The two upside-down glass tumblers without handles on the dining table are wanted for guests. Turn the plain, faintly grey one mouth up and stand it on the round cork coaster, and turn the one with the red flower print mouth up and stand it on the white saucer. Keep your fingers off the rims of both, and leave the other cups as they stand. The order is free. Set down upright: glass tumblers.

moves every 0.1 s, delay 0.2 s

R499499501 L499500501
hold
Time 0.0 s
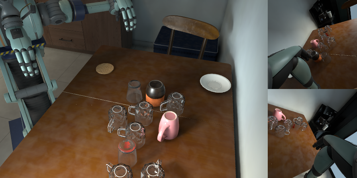C540 R403617423500600500547500412096t515488623i521606624m504606625r487607622e321579404 L484610497499600501452499588096t515512623i521394624m504394625r487393622e468616580

Le504496493
hold
L500498502e505498491
Le506500489
hold
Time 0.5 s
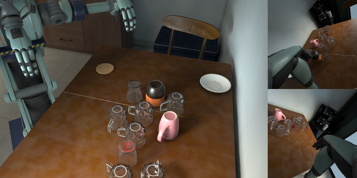C540 R403616423500600500547500412096t515488623i521606624m504606625r487607622e321579404 L484610497499600501452499588096t515512623i521394624m504394625r487393622e469618579

Le504497493
Le504498493
L499499502e505499490
Le504499493
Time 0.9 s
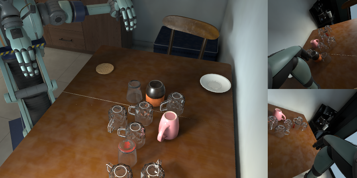C540 R403616423500600500547500412096t515488623i521606624m504606625r487607622e321579404 L485610497499600501452499588096t515512623i521394624m504394625r487393622e470619577

Le504499493
Le504498492
Le504499492
L499499502e504500492
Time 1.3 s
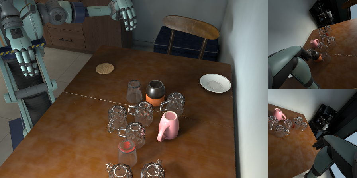C540 R403616423500600500547500412096t515488623i521606624m504606625r487607622e321579404 L485610497499600501452499588096t515512623i521394624m504394625r487393622e471622574

Le504501491
Le504501491
Le504501490
R500500501501501499500t500503501i500497501m500497500r500497500 L500500498498500501500t500497501i500503501m500503500r500504500
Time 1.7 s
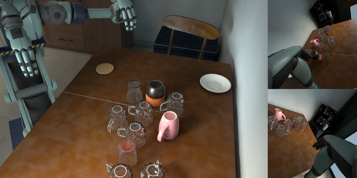C540 R403616423500600500547500412096t515488623i521606624m504606625r487607622e321579404 L484610497499600501453499588096t515512623i521394624m504394625r487393622e473626569

R501500500503503499500t500505501i500495501m500495500r500495500e499502499 L501501491496500504500t500496501i500505501m500505500r500505500e502499495
R503500499505507497500m500495500r500495500e498498500 L503504481493500507500t500495501m500505500r500505500
R505499497508510496500t500504500i500495500m500495500r500495500 L504506471489501510500t500496501i500505500m500505500r500505500
R505499495510513495500t500504500i500496500m500495500r500495500e500506498 L506511463486501512500t500495501i500502500m500501500r500504500
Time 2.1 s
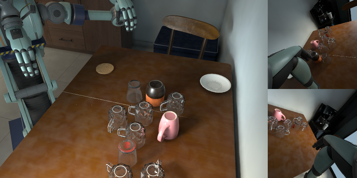C540 R404617422501600503545502411095t515492624i521601625m504603625r488603622e320578405 L485610494496600497453500588096t515509624i521399625m504397625r488397622e474628565

R505500494512514494500t500510502i500495501m500497500 L508516457486501513500t500483502i500509501m500504500
R505500494512514494500t500502500i500499500m500499500r500499500 L510520454487500512500t500498500i500501500m500502500
R505500494512514494500m500499500 L510522453488499511500t500493501i500505501m500504500e502508485
R504500495511514495500 L510525453490499509500t500507498i500497499m500501500e503511479
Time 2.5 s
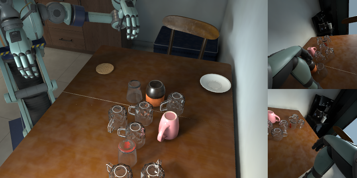C540 R406617421509599515530511405085t515497625i521597626m504598625r488598622e320579404 L487615479481596482453507588085t515502625i521403626m504400625r488402622e474632563

R503500495511513495500 L510525452491498508500t500505499e504510472
R503501494511513495500 L509525451493498506500m500499500e503514466
R503501493511513494500 L508523450494497505500
R503501494511512495500 L506523450495497503500
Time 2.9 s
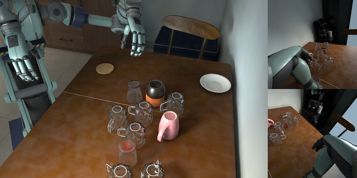C540 R409617418522593529510528404085t515497624i521597625m504597625r488598622e319583402 L492625455467588467450513585084t515502625i521404625m504403625r488402622e475637554

R503501494511512495500 L506522449496496502500
R503500495510512495500 L505519448498496501500
R502501495510512495500 L503517446500496500500
R502501495510512495500 L501515445501495498500
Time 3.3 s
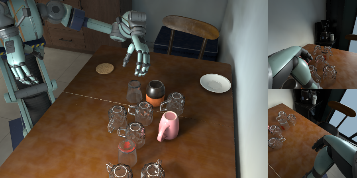C540 R411617416533587538498541409085t515497624i521597625m504597625r488598622e318586401 L494634436464585462446515583086t515504625i521403625m504403625r488402622e475642542

R503501494511512495500 L499513445502494497500
R504501494511512495500 L498511445503494495500
R504502495511512495500 L497509444504494493500
R505502496511513495500 L495507443506493492500
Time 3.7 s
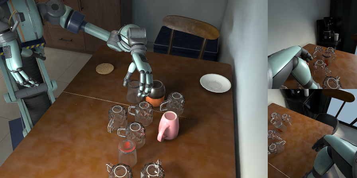C540 R413618413548576544484556419085t515497624i521597625m504597625r488598622e316591399 L496642410468587461441514579086t515504625i521403625m504403625r488402622e472643516

R506502495511513496500 L493505444508492490500
R506501495511513495500 L491504446509491488500
R506501496511512495500 L490504451510491486500
R506501496510512496500 L490503458511492485500
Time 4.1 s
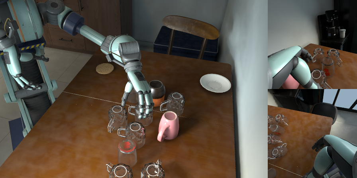C540 R416618410561566545474569433085t515497624i521597625m504597625r488598622e315595398 L495645387482593468435513575086t515504625i521403625m504403625r488402622e465636492

R507501497510511496500 L490503465511492485500
R508502498510511496500 L491505472509493487500
R509502497510511496500 L491509478507495490500
R508501497509510496500 L492511485505497493500
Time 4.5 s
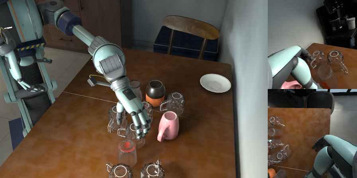C540 R420619408572555543469580449085t515497624i521597625m504597625r488598622e316599398 L492648370504598482429515569086t515504625i521403625m504403625r488402622e453626474

R507501499508509496500 L494510493
R505500500505506498500 L497506500
L498502503
hold
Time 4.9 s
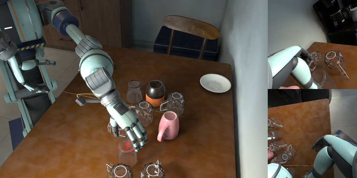C540 R423620407580547539467587463085t515497624i521597625m504597625r488598622e316601398 L491652363512599489428517568086t515504625i521403625m504403625r488402622e446622467

L497499505
hold
hold
hold
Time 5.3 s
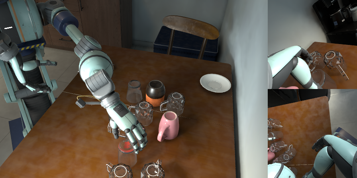C540 R424620406580546538467588465085t515497624i521597625m504597625r488598622e316602398 L491653363513599488428517568086t515504625i521403625m504403625r488402622e446622467

hold
R498498503 L498498505
hold
L498498506
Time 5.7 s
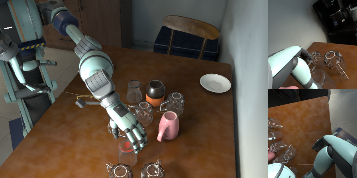C540 R424620406580546538467588465085t515497624i521597625m504597625r488598622e316601398 L491653363513599488428517568086t515504625i521403625m504403625r488402622e446622467

hold
L497499505
hold
L497501504
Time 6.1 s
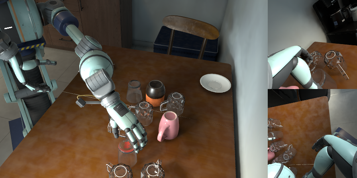C540 R424619407580546538467588465085t515497624i521597625m504597625r488598622e316601398 L491652363513599488428517568086t515504625i521403625m504403625r488402622e446623467

L497503505
L497505505
L498505505
L498504505500499500500
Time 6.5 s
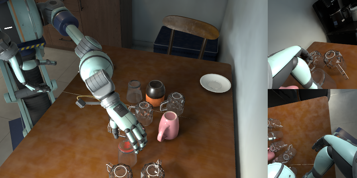C540 R424619407580546538467588465085t515497624i521597625m504597625r488598622e316601398 L491653363513599488428517568086t515504625i521403625m504403625r488402622e446623467

L497504505
L497504505
L497505505
L498505505
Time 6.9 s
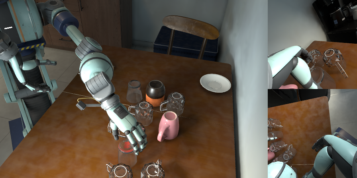C540 R424619407580546538467588465085t515497624i521597625m504597625r488598622e316601398 L491656364513599489428517567086t515504625i521403625m504403625r488402622e446624468

L498505505
L498505505t500498500i500504500m500503500r500503500
L498505504t500496500i500505500m500505500r500505500
L498504504t500496500
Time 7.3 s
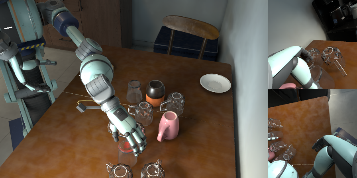C540 R424619407580546538467588465085t515497624i521597625m504597625r488598622e316601398 L491659364513599489428517567086t515504625i521403625m504403625r488402622e446626468

L497504504t500499500i500503500m500501500
L498505505t500490501i500506501m500503500
L498505505t500499500i500500501m500501500
L498503505i500498500
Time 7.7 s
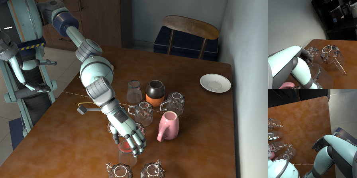C540 R424619407580546538467588465085t515497624i521597625m504597625r488598622e316601398 L491661364513599489428517567077t515500625i521409625m504407625r488407622e446628468

L497501504m500499500
hold
hold
Lt500501500i500501500
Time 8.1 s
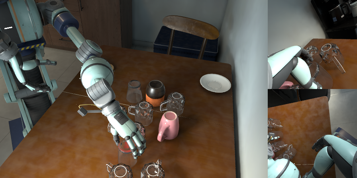C540 R424619407580546538467588465085t515497624i521597625m504597625r488598622e316601398 L491663364513599489428517567075t515498625i521408625m504408625r488407622e446628468

Lt500498500i500504500m500504500r500504500
Lt500494500i500508500m500508500r500507500
Lt500490500i500510500m500510500r500510500
Lt500490500i500511500m500511500r500511500
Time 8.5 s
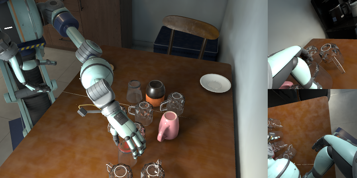C540 R424619407580546538467588465085t515497624i521597625m504597625r488598622e316601398 L491663364513599489428517567073t515498625i521410625m504410625r488409622e446628468

Lt500502500i500505500m500505500r500506500
Lt500501500i500501500m499500500r500505500
Lt501483498i500508499m500504499r500504500
Lt502466494i500518497m500509498
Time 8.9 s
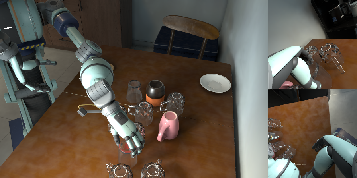C540 R424619407580546538467588465085t515497624i521597625m504597625r488598622e316601398 L491663364513599489428517567060t515493625i521419625m504419625r488420622e446628468

Lt503457489i499524495m501513497
Lt503460490
R500497501500501499500 L498494504t503458488i499528493m500518496r500503500
R500493501501501498500 L498488504r500504500
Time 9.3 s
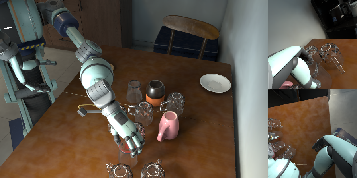C540 R424619407580546538467588465085t515497624i521597625m504597625r488598622e316601398 L491663364513599489428517567054t515488624i521420625m504418625r488423622e446628468

R500489501502502497500 L498477505499500500500t503460489i499527494m501517496
R501486500503503496500 L497466505t503463491i499524495m501515497r500505499e495476491
R503487500504505496500 L498458505t502467493i499520497m501513498
R505491500505506497500 L498455506499500501500t501471495i499517498m500511498r500503499
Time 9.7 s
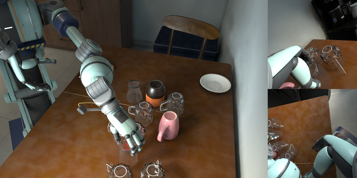C540 R424616406583543537468589468085t515497624i521597625m504597625r488598622e316601398 L491657364513599488428517567054t515489625i521421625m504419625r487425622e447625468

R508495500507508497500 L499461508496498503500t500474496i499515498m500510498r500502500
R510498499508509496500 L502469511492496506500t500477497i499514498m501509498r500501500
R512499499509510496500 L504477516489494509500t500479497i500513498m501508498
R513499500510511496500 L505480520487493511500t500476496i500515498m501509498
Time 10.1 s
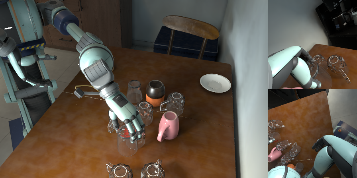C540 R428613406588536532470593479085t515497624i521597625m504597625r488598622e317602398 L491641365510598485426518565055t516490625i521421625m503420625r487426622e450619470

R513498501510511496500 L505481523486492511500t501467493i500519496m500511497r501503499
R513498501509510496500 L504480526486491511500t502461491i499522495m500513497r501504499
R514498500510510496500 L501479530486491511500t502458490i499524495m501514497
R515498501510511496500 L500479532486492511500t502458489e514514522
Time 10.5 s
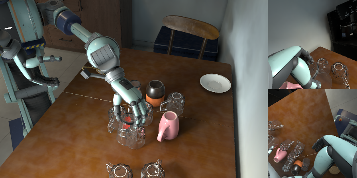C540 R433613404594527522473596496085t515497624i521597625m504597625r488598622e320604398 L493633372499594467417517553054t515490625i522422625m504420625r488427621e458625479

R515498501510512496500 L497479534486492511500t502459490i499523495m501513497e513515523
R516498502510512496500 L493478535486492511500t503462491i499521495m500512497r500503500e510516522
R517499501511512496500 L487479536485492511500t503465492i499519496r500502500
R517498501511512496500 L483478535485491511500t502468494i499517497m500510498
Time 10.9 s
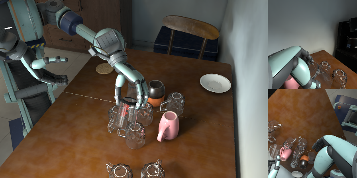C540 R440612404598519510480597514085t515497624i521597625m504597625r488598622e324606400 L492624384490585448409513539054t515490625i522422625m504420625r488427621e465633491

R517499502512513496500 L477480532486491510500t502471495i499515497
R518498502512514496500 L471481529486491510500t502474496m501509499
R517499502512514496500 L467485522485492509500t502475496i499514497m501508498
R516499502512514496500 L464489515485492509500i499514498r500501500
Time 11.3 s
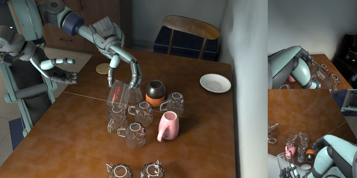C540 R448611403599513495489594533085t515497624i521597625m504597625r488598622e329607402 L484615396487570430403506525054t515490625i521422625m504420625r488427622e467641499

R513500502511512496500 L468494508488493507500t502473496i499515498m500509498r500502500
R508499501508509497500 L475498502491495505500t502468494i499518497m500511498e489512492
R504499501505506498500 L486499499495497503500t503464493i499520496m500512498r500503499
L494499500t503463492r501504499
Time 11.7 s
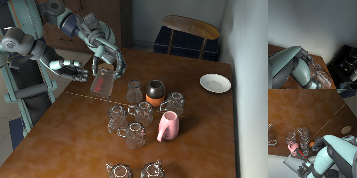C540 R455611403597510478502587549085t515497624i521597625m504597625r488598622e333608403 L472611401488553416401499513055t515490624i521422625m504420625r487426622e463649499

Lt503464492i499520496
Lr501503500
Lt502466493
hold
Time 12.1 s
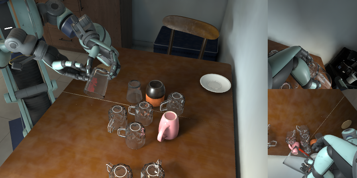C540 R456611403596510475505586551085t515497624i521597625m504597625r488598622e333609404 L469611400489550414401498512054t515490624i521422625m503420625r488427621e462649498

Lt502468494i499518497m501511498
L498499501t502469495m501510498r500502499
Lt501470495i499517497
Lt501471495
Li500516497
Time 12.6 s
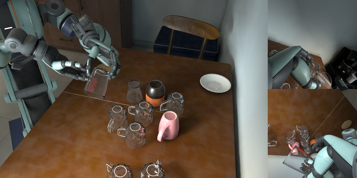C540 R456611403596510475504586551085t515497624i521597625m504597625r488598622e333609404 L469611400489551415401498512054t515490624i521422625m504420626r487427622e462649498

hold
R500499502
R503500501 Lt502470495i499517497
R508502500
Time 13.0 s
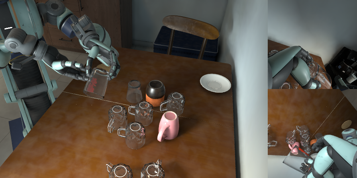C540 R456611402596510475504586551085t515497624i521597625m504597625r488598622e333609404 L469611400489551415401498512055t515490624i521422625m504420626r487427621e462649498

R514503499499500501500
R517504499
R517503499
R514503499t500503500i500498500m500498500r500498500
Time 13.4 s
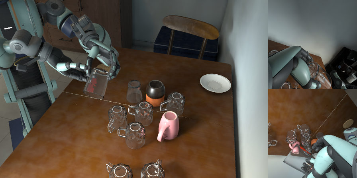C540 R460612401596510475504586551085t515497624i521597625m504597625r488598622e336608405 L469611400489551415401498512054t515490624i521422625m504420626r487427621e462649498

R513503499t500507500i500494500m500494500r500495500
R511503499t500510500i500491500m500491500r500491500e516497511
R509502500t500511500i500490500m500490500r500490500e514496510
R505499501t500511500i500490500m500489500r500489500e511497508
